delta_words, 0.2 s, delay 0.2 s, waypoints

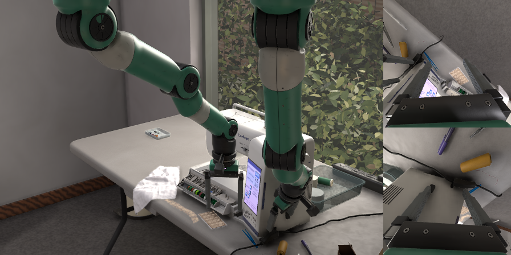R 253 812 1425, -8 85 51, -78 27 -57, 80. L 81 748 1405, 0 100 0, -99 0 13, 80. Base. Camera 1625, -1 34 94, 100 2 0

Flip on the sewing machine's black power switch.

R right 4 up 27 near 67 tipaway 8 ccw 2 tipright 4 L left 1 B500500500
